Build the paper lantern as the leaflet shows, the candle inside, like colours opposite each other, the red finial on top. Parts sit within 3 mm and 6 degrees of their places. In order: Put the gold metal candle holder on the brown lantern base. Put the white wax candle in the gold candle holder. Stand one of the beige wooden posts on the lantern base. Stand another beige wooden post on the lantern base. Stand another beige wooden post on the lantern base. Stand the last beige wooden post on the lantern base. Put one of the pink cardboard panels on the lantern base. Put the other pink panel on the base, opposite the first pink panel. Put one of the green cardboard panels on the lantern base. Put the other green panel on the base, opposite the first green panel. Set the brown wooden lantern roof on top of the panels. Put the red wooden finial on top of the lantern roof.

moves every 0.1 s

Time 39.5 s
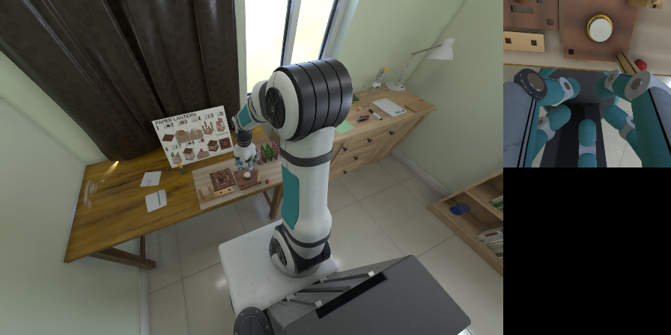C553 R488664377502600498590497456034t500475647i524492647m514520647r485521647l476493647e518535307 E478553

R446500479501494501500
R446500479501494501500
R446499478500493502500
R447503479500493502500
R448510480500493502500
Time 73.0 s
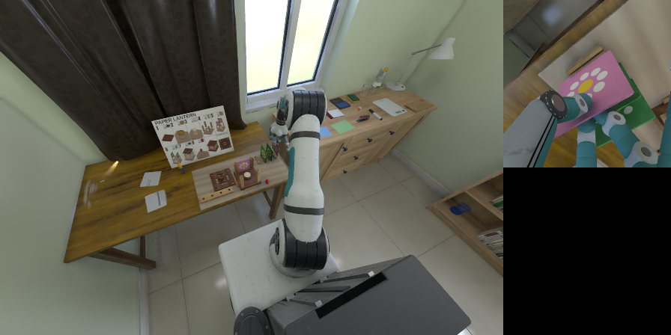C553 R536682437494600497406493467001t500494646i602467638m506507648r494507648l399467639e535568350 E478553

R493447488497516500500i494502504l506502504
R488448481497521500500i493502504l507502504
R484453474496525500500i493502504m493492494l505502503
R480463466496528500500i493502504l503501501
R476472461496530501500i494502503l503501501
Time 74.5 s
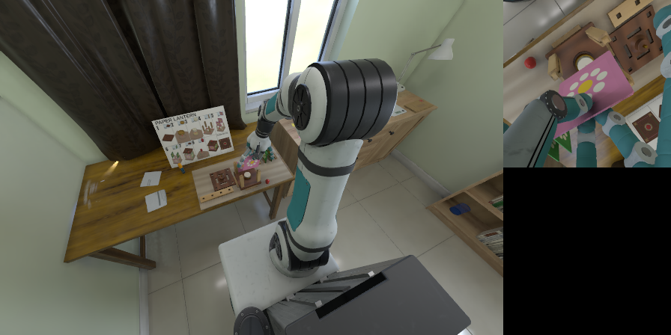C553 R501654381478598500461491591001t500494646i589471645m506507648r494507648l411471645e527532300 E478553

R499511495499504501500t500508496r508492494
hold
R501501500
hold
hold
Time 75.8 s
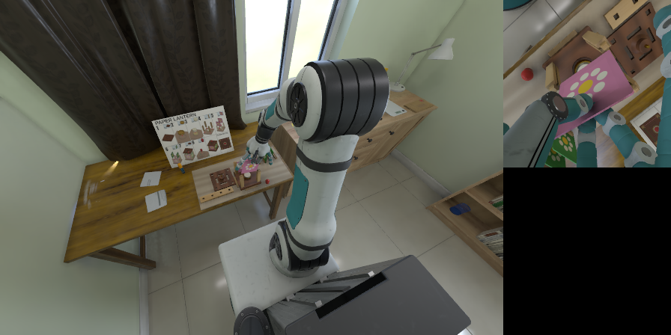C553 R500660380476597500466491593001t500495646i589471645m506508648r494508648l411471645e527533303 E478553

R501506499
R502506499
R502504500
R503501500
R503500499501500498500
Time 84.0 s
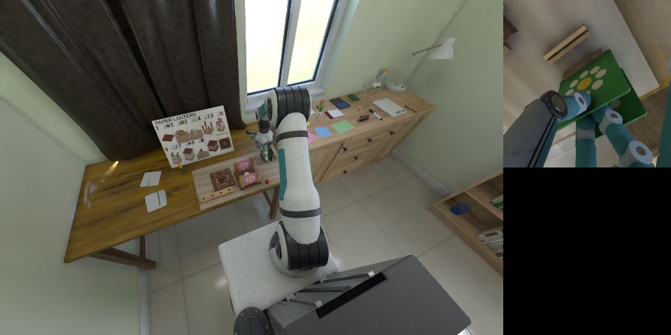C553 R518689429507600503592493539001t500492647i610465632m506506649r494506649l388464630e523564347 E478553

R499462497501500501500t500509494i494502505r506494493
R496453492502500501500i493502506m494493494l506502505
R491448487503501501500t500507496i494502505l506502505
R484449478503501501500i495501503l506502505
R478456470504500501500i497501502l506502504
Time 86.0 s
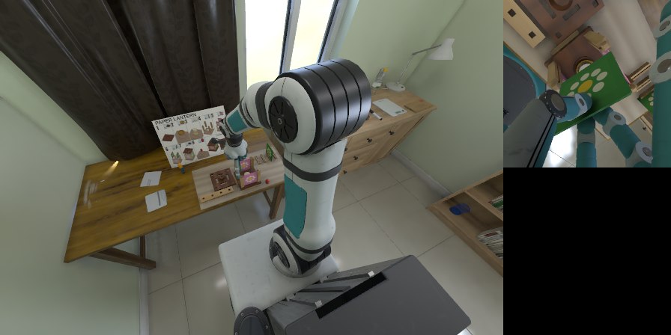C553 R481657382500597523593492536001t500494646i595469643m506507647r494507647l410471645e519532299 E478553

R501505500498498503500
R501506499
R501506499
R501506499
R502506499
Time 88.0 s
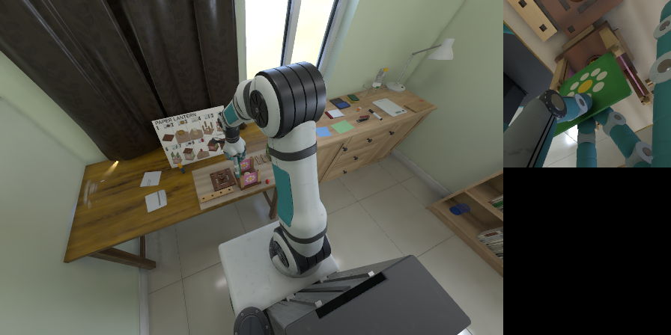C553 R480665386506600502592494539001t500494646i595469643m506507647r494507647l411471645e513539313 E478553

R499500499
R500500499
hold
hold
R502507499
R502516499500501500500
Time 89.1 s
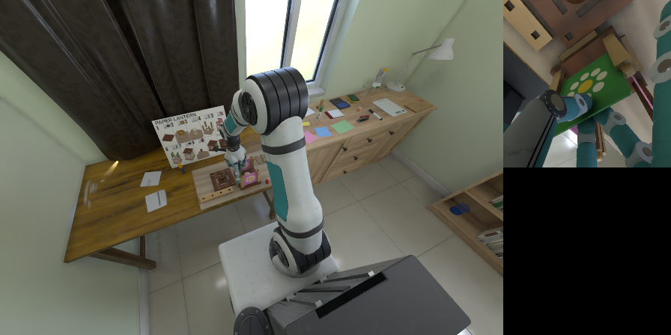C553 R480680386506600502592493538001t500494646i595469643m506507647r494507647l411471645e509544321 E478553

R501522499
R501516499
R501510499
R501504500
hold
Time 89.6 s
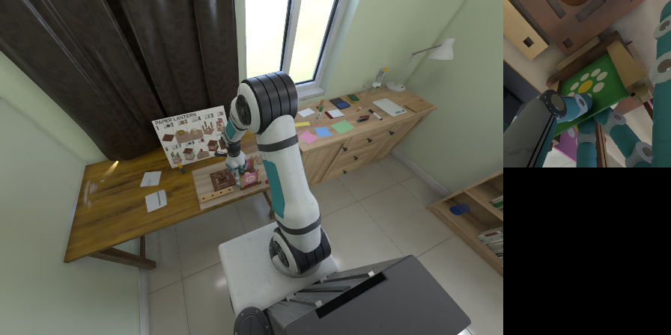C553 R480688385506600502592493538001t500494646i595469643m506507647r494507647l411471645e507547325 E478553

hold
Rt500506497i504499498m495495497r505496497
Rt500502499i501500499m498498499r502498499
Rt500499500i499500500m501500500r500501500
Ri499500501
Rt500499499m501501499r500501499
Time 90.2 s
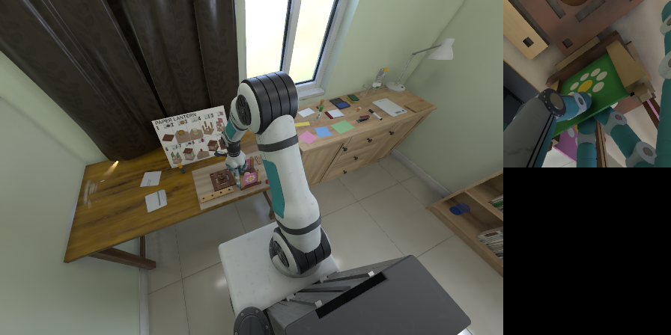C553 R480687386506600502592493538004t500492646i595469643m507508648r493508648l411471645e507547325 E478553

Rr499501499
Rt500496500i502499499m501503499r498502499l496499498
Rt500493501i507498495m502504500r498503500l489497494
Ri508497494l484495491
Ri512496491m501502500l484495490
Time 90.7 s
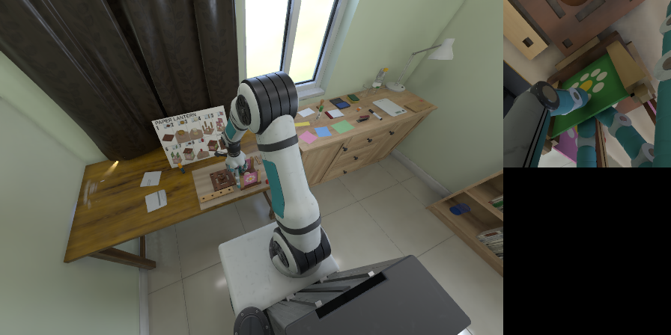C553 R480688386506600502592493538012t500486646i599468641m509512647r491511647l402468640e507548325 E478553

R501498499l487496490
R502488499i508498494l492497493
R503476501l494498495
R510464509i504499497
R520459519i504499496
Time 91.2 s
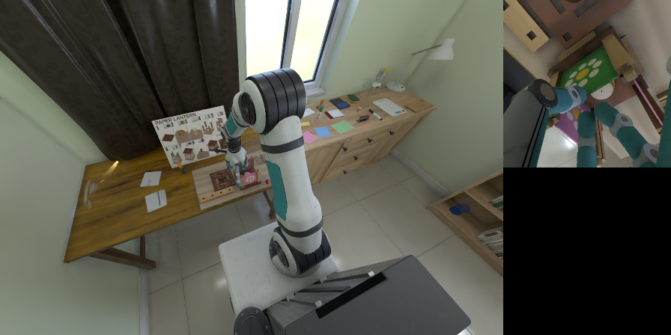C553 R482679387506600503592493538014t500485646i608465633m509512647r491512647l387463629e510544321 E478553

R531469530i504499496
R539484538
R543495543
R544499543
R544499542
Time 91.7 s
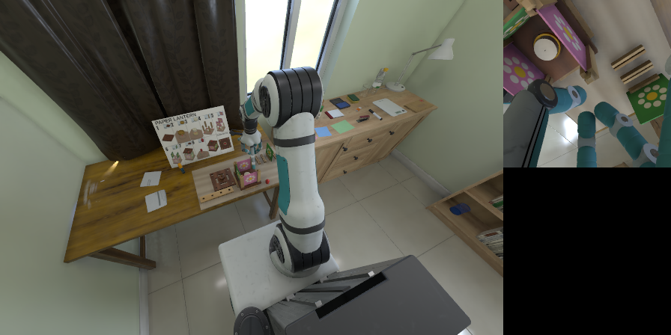C553 R502670407506600502592494538014t500485646i609465633m509512647r491512647l387463629e518546327 E478553

R544499542
R544502542
R542508541
R534523534
R525536524
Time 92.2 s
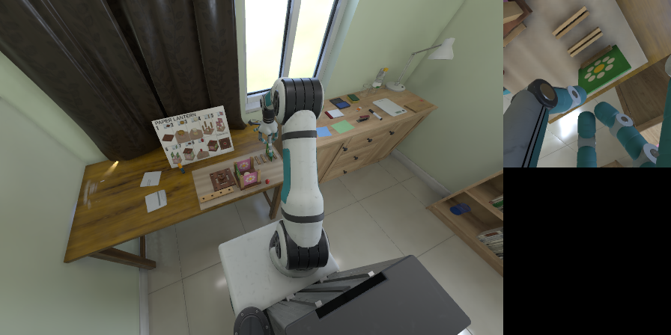C553 R523675429506600502592494538014t500485646i609465633m509512647r491512647l387463629e526558342 E478553

R514539512
R505533504
R501525500
R501517499
R500508499
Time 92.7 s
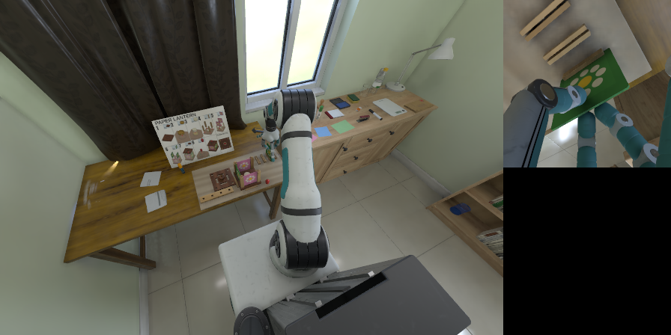C553 R527691433506600502592494538014t500485646i609465633m509512647r491512647l387463629e528568350 E478553

hold
R500499499
hold
Rt500501500i504498496m499498500r502498500
Rt500505500m497496500r504496500
Rr504496500
Rt500505500m496495499r504495499
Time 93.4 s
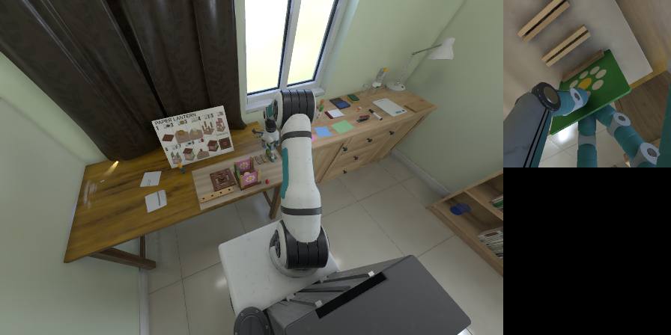C553 R527692433506600502592493538008t500489647i610464632m508510647r493509647l387463629e528568350 E478553

Rt500505500m496495499r505494501
Rt500505500m495494501r505494501
Rt500501500
Rt500503497i502500498m496497496r504495494
Rt500507495i499500501m494495493r506493492l503501503
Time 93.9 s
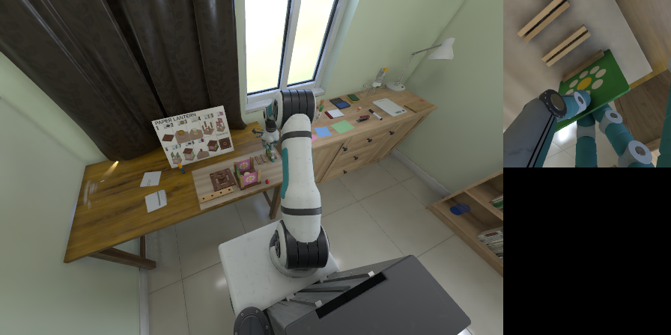C553 R527692433506600502592493538001t500491647i610464631m507506650r494505650l387463629e528568350 E478553

Rt500510494i496502504m493494492r507493491l507502506
R500498499t500508495i494502505l507502506
R500491499i493502505r508491494l507502506
R500483499t500507496i494502505l506502505
R500471498501500500500i494502504l506502505
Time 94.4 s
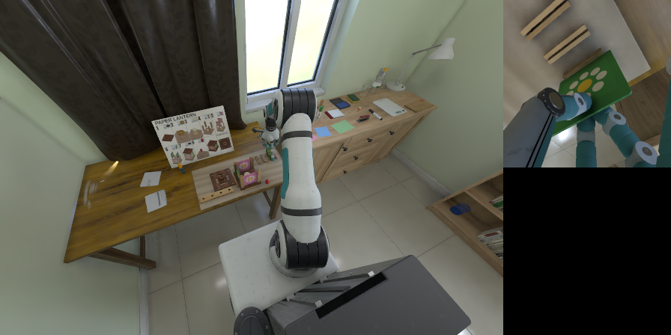C553 R527689433506600502592493538000t500493646i603467638m506506647r494506648l395466637e528566349 E478553

R500461497502500500500i494502504
R497451493502500501500
R493446487503500501500i496501502
R488448477504500501500i496501502
R484455467505500502500
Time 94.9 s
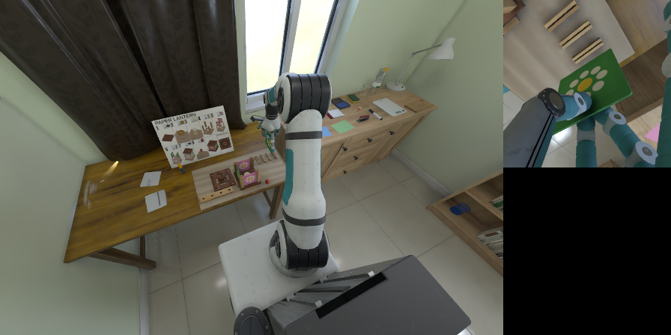C553 R524664427505600508592492538000t500493646i595469642m506506647r494506648l400467640e527550334 E478553

R478469458505500502500i496501502
R474482452505500502500
R473492449505500502500
R474497449505501502500i497501501
R477500454504501502500
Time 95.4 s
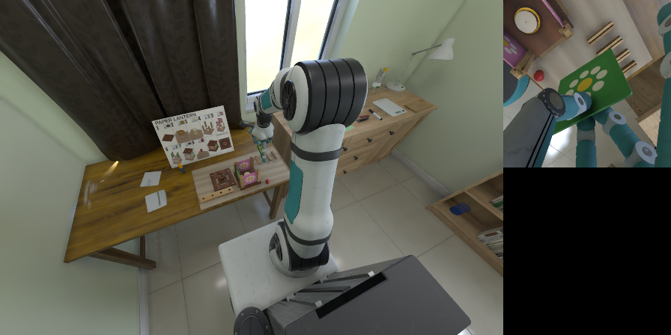C553 R511654403501598519593492537000t500493646i591470644m506506647r494506648l400467640e525535308 E478553

R481502463504500502500
R488506477
R495509489
R499506497
R501502499
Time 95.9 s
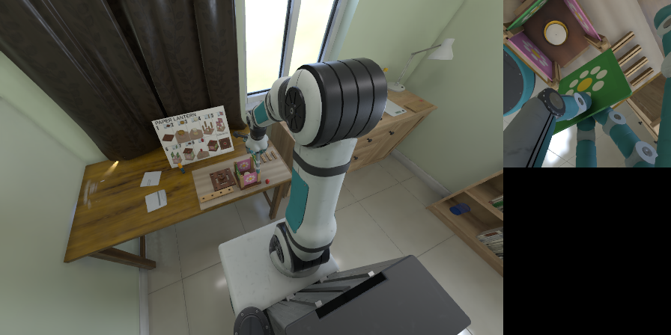C553 R504657392500597523593492536000t500493646i589471645m506506647r494506648l400467640e525533301 E478553

hold
hold
R500502500499499498500
R500505500499498497500
R500506500499499498500
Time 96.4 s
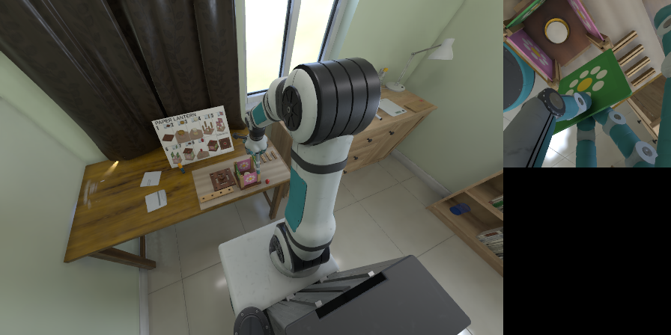C553 R504659392502598521592490538000t500493646i589471645m506506647r494506648l400467640e524533302 E478553

R501505499
R501506499
R502506499
R502504498
hold
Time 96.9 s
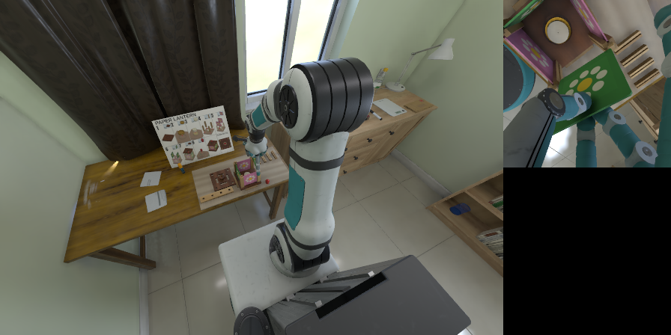C553 R505662391503598521592490538000t500493646i589471645m506506647r494506648l400467640e524534305 E478553

R502500498499500499500
R503500499496500498500
R503501501494500498500
R502502503492500497500
R500502506491500496500
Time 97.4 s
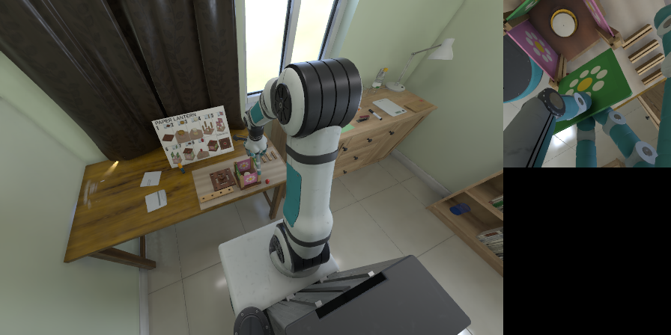C553 R505663392507599511592489539000t500493646i589471645m506506647r494506648l400467640e522535309 E478553

R498503508490500496500
R498502507493500497500
R499501505496500499500
R499500502
R499500502500500500500
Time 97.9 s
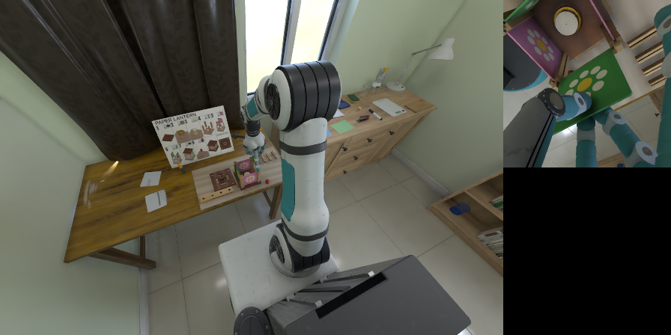C553 R504664395510599501591490540000t500493646i589471645m506506647r494506648l400467640e520539317 E478553

R499500501
R499500499
R499500499
R499500499
hold
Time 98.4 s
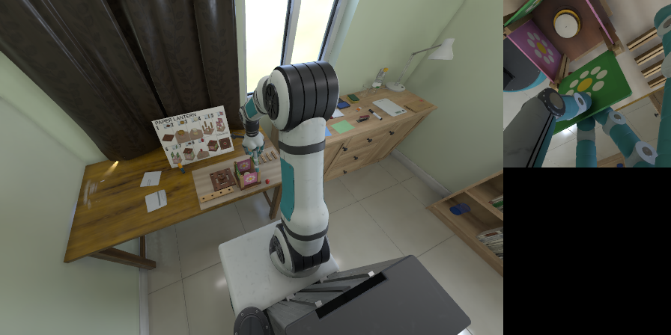C553 R503665395511599502591490540000t500493646i589471645m506506647r494506648l400467640e519540317 E478553

hold
hold
R502508499
R502516499500500501500
R502521500t500506497r508490493
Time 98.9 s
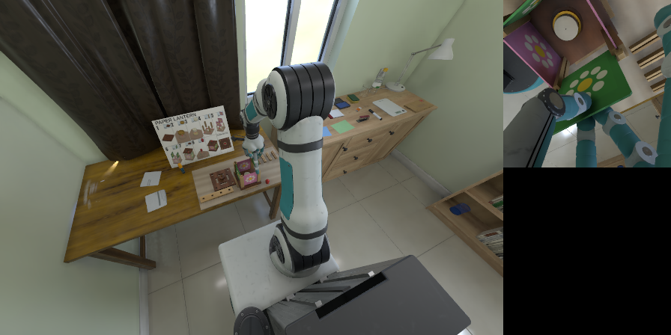C553 R503669395510600502591490540000t500493646i589471645m506506647r494506648l400467640e519541319 E478553

R502523500
R502526499
R501526499
R501524499
R501521499
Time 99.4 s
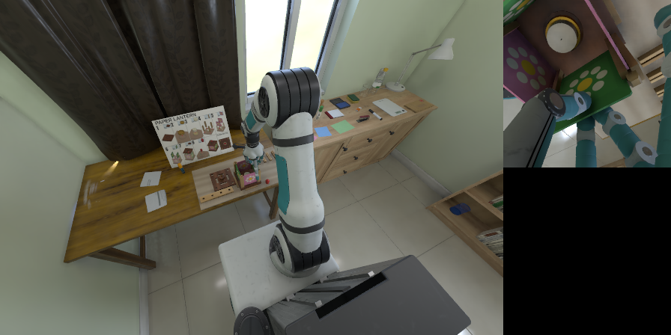C553 R504682395510600501591490540000t500492646i589471645m506506647r494506648l400467640e517546327 E478553

R501516499
R500511500
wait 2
R501500499
hold
Rt500505497m495495496r506493495
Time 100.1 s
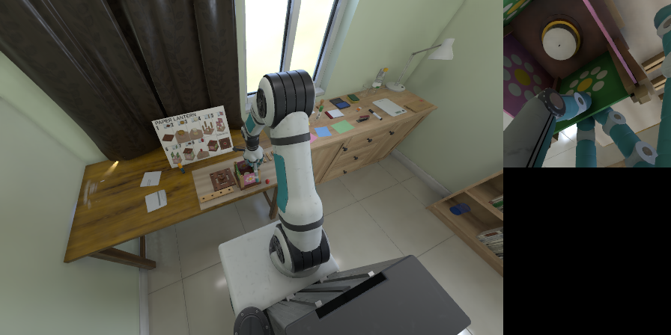C553 R504687395510600502591490540000t500492646i589471645m506506647r494506648l400467640e516548330 E478553

R501499499t500502499m498498499r502498498
R501498500t500499500m500501500r500500499
Rr499501499
Rt500499500m501501499
R501499499t500499499r500501499
Rt500497500m502502500r499502500
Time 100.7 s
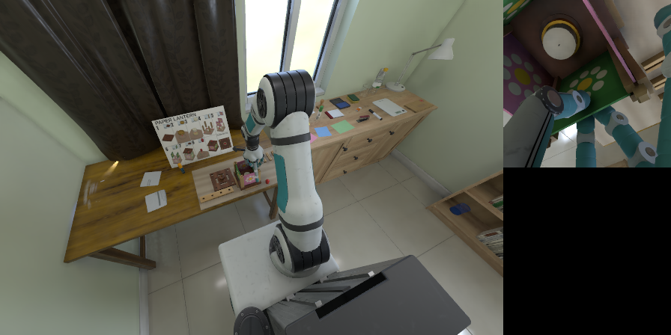C553 R504687395510600502591490540005t500490646i589471645m508508647r493508648l400467640e516548330 E478553

Rt500492500i508498496m503505500r496506499l496499497
R501497499t500490501i515495491m504507500r495508500l493498495
R500489499t500489500i516495490m505509499r494510499
R497479499500502501500t500489500i515495490m506510500r494510500l494498495
R483474497500507501500t500489500i510497493m507510500r494510500
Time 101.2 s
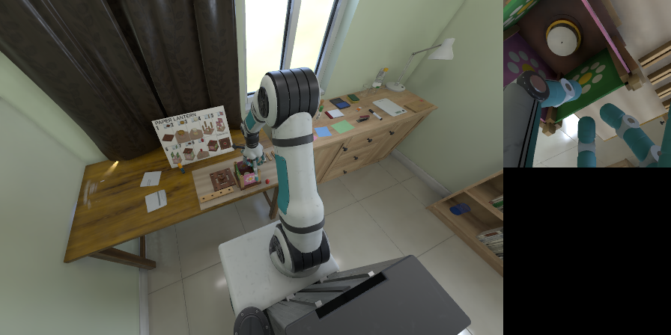C553 R502681395509600502592491537031t500476646i607465634m514518646r486518647l394466635e517546327 E478553

R468474495500511502500i507498494l496499497
R455483494499513502500m503505500l496499497
R449492493499515503500i502499498l496499497
R447498493500515503500i504499496l496499496
R447500492501514503500i504499496
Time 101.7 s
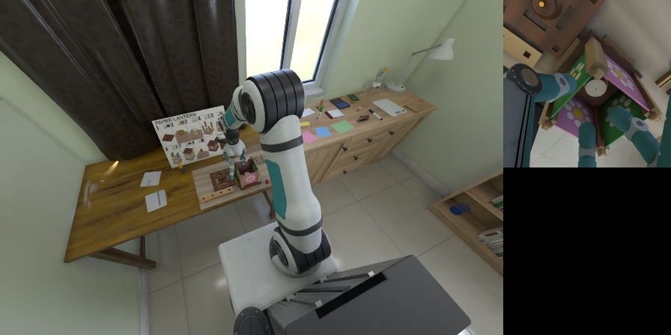C553 R476675391505600500599495512044t500470647i611464631m518524646r483524647l389464631e509546323 E478553

R448505492501514503500i502499498l497499497
R451512492500515503500i503499497
R462527495500513503500i503499497
R475541497501511503500i501499498
R489544498501508502500
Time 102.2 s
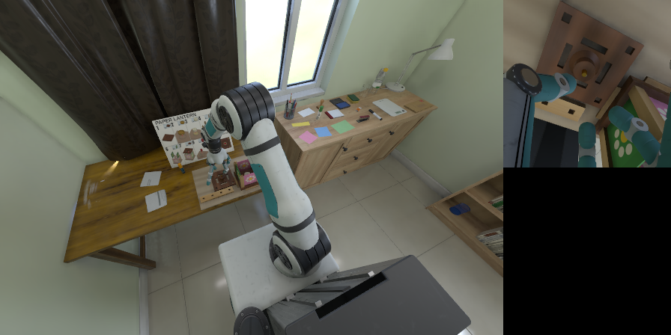C553 R455689389501600499599499488044t500470647i611464631m518524646r483524647l387464629e497554328 E478553

R498538498501504502500i502499498
R501528499501502502500i502500498
R502518499
R501508500
R501502500500500500500
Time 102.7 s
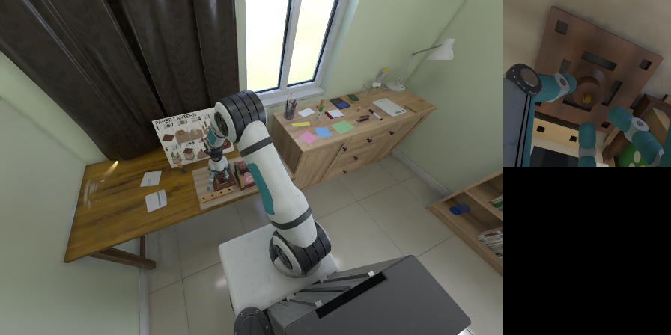C553 R454701389500600500599500485044t500470647i612464630m518524646r483524647l387464629e493561333 E478553

hold
hold
R501506499
R502514499
R501515499
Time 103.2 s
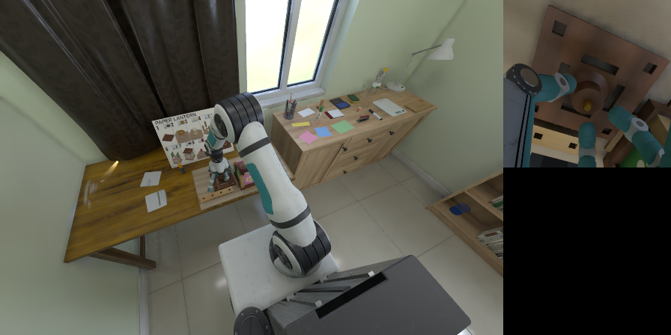C553 R455705388500600500599500485044t500470647i612464630m518524646r483524647l387464629e492563334 E478553

R501511500
R501505499
hold
hold
Rt500503500m498497500r503496499
Rt500507500m496495500r503495499
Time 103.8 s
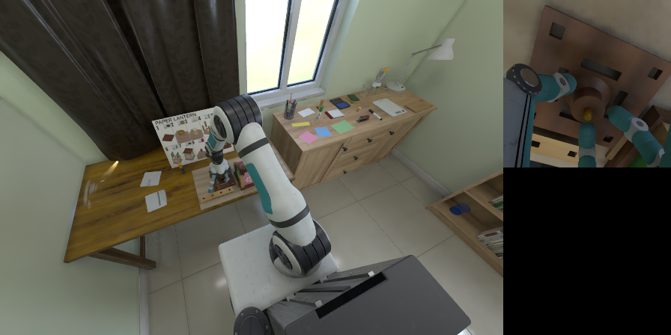C553 R455707388500600500599500485043t500470647i612464630m518524646r483524647l387464629e491565336 E478553

Rt500510500m494492500r503495500
Rt500505500m497496500r503496500
Rt500505500m497496500r503497500
Rt500501500m499499500r501500500
Rt500507496i498500502m496494497r503496497l502501502
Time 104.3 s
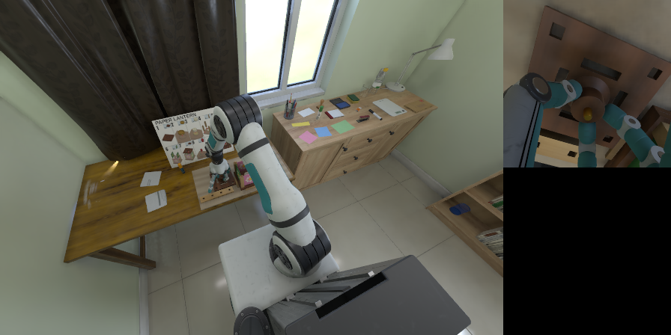C553 R455707388500600500599500485029t500478647i612464630m513519647r487519647l387464629e491565336 E478553

Rt500513493i495501504m493490494r506492495l506502505
Rt500515492i494502505m492488493r507490494
Rt500515492i494502505m491488493r507490494l506502505
R501493500t500515492i494502505m491488493r507489494l506502505
R501483500i494502505m491487492r508489493l506502505
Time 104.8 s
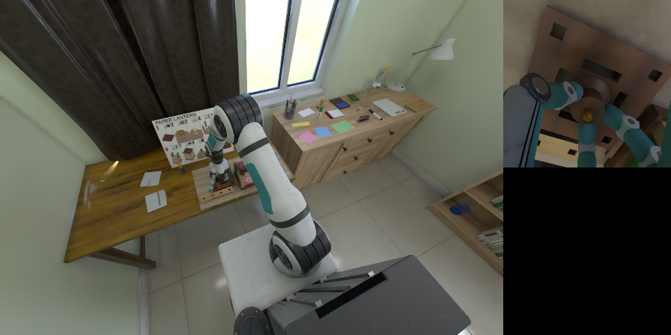C553 R455706388500600500599500485026t500480646i604466636m512518646r487517646l395466636e491565335 E478553

R501469500t500516491i494502504l506502504
R501454499i494502504l506502504
R501445500t500518489i494502504m490485490r509488492l507502504
R501442499t500519488i493502504m489484489r510487491l507502504
R506445500i493502504l507502504
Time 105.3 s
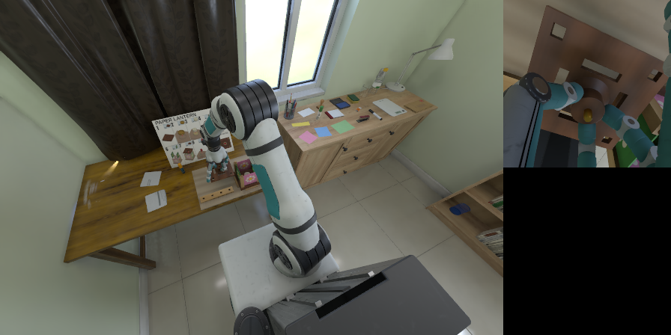C553 R455680388500600500599500485026t500480646i595469642m512518646r487517645l405469642e498552326 E478553

R515450501t500519489l507502504
R530465501i496501502
R546483502
R556496502
R559499502i498501501
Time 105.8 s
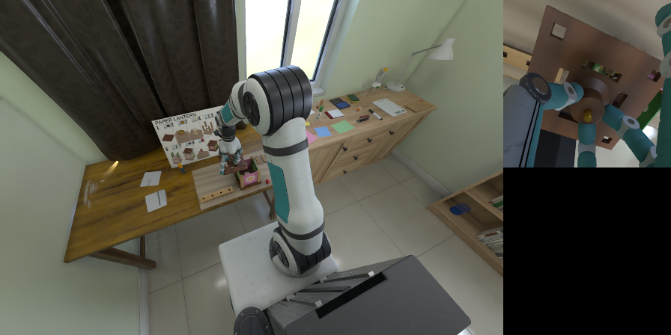C553 R476668389500600500599500485026t500480646i590470645m512518646r487517645l410471645e510542318 E478553

R553502502
R544506501
R530510501
R513513500
R503511499
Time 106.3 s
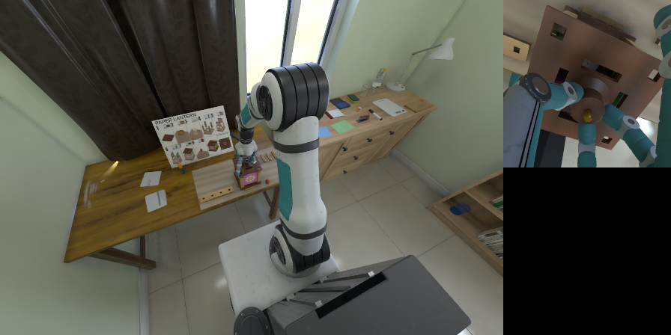C553 R492672390500600500599500485026t500480646i589471645m512518646r487517645l411471645e517541319 E478553

hold
R501500499
hold
hold
R501500500500499500500
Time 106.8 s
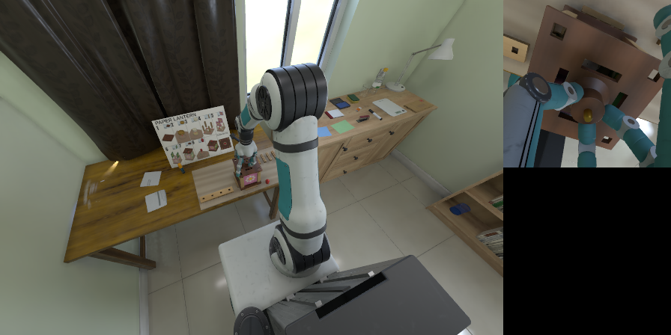C553 R492674390500600500599500485026t500480646i589471645m512518646r487517645l411471645e517541320 E478553

R500502500501498500500
R500503499501498500500
R501503499
R501503500
R501504500
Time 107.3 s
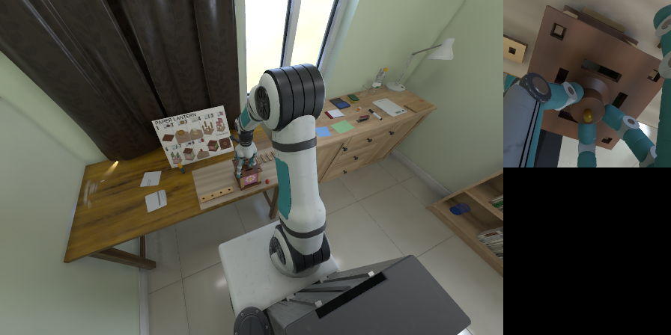C553 R492676390500600501599500488026t500480646i589471645m512518646r487517645l411471645e516542321 E478553

R501504499m490483489
R501503499
R501502499
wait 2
Rt500514492m492487492r508491494
R501500500t500505498m497495498r503497499
Rt500499500m500501500r499500500
Rr500501500
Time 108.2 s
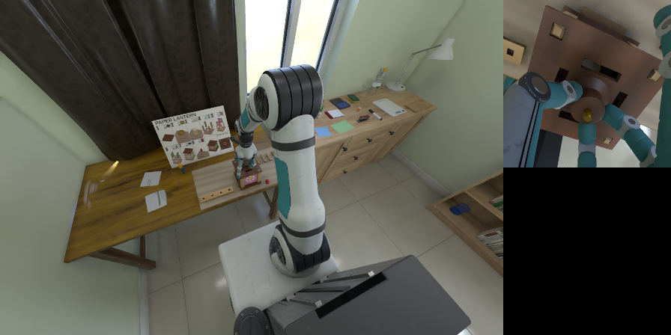C553 R492677390500600501599500488029t500478646i589471645m513519647r487518646l411471645e516543322 E478553

R501500499m500501500r500501500
Rt500500499m501500500r500501500
Rt500497500m502502500r498502500
Rt500496499m503503499r497503499
Rt500496500
Ri510497495m502502500r499502500l490497495
R501497500t500498501i513496492l487496492
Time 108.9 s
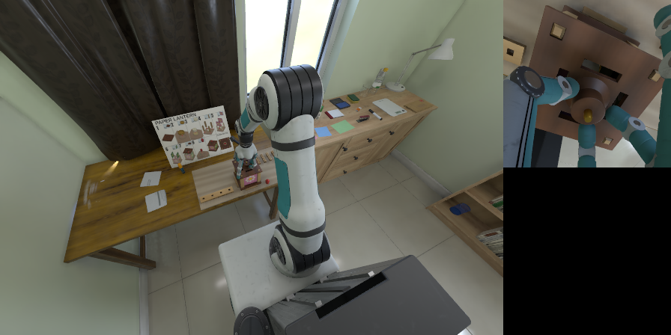C553 R492678390500600501599500488037t500474646i591470645m516522646r484521645l409470645e516543322 E478553

R501488499500501500500i517495489r500501501l487496492
R503477499500503500500i514495489l490497493
R511466497500508500500i511496491l489496491
R521460495500515500500t500499500i507498494l491497492
R535469492500520500500
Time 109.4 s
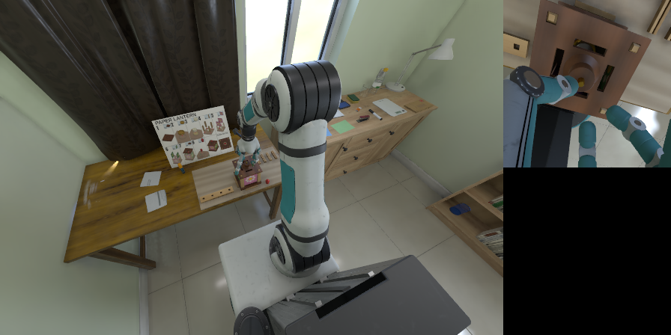C553 R496664389500600501597500475039t500473646i610464631m516522646r484522646l391465633e520537313 E478553

R546484489499523500500
R550501488499523500500
R548515489499521500500i501499499
R536533491500516500500
R522547494500510500500l499500500
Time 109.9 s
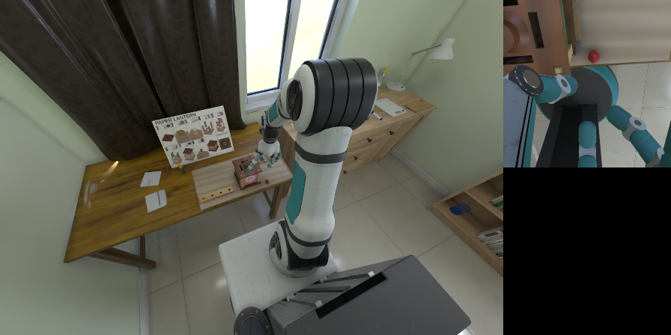C553 R519668384499600500580501440040t500472646i613463629m516522646r484522646l388464629e527536310 E478553

R510556497500504499500
R504557499
R501551499
R500541499501500500500
R500529499
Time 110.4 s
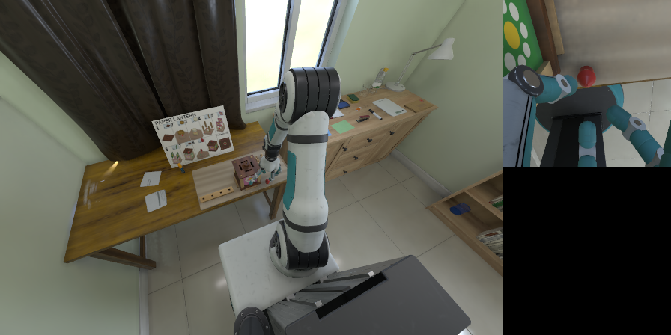C553 R522696383500600500578500437040t500472646i613463629m516522646r484522646l387464629e527547330 E478553

R500519499
R500509499
hold
hold
R501506499t500501500m499499500
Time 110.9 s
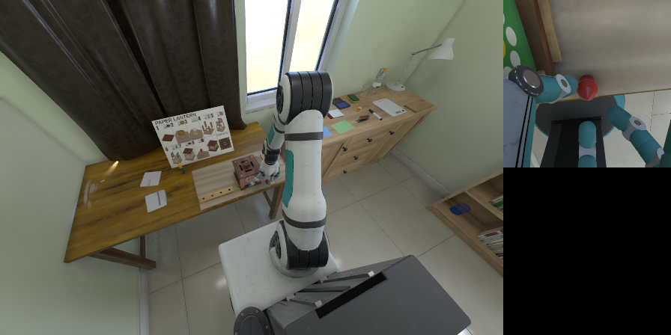C553 R522701383500600500578500437040t500472646i613463629m516522646r484522646l387464629e526550333 E478553

R501513499t500502499i499501501r501499499l501500501
R501516499t500508497i496502504m496495498r503495498l503501503
R501516499t500501500i500501500m499500500r499500500l500499500
R501513500t500504498i498500502m497496498r502497499l501500501
R501510500t500497502i502499498m501502501r499502502l499499498
